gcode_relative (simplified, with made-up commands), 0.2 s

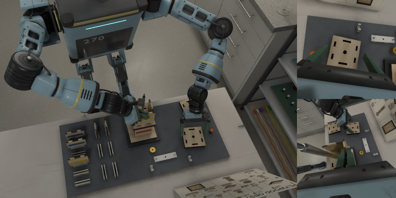R 494 50 244, 8 68 -73, 99 -12 0, 5. L 577 283 67, 52 -16 -84, -28 -96 1, 110. Base. Camera 984 -207 1250, -47 25 -84, 38 92 7

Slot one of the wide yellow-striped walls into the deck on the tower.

T1 G91 G1 X-1.7 Y0.2 Z-2.5 A0.0 B0.0 C0.0 S0.0
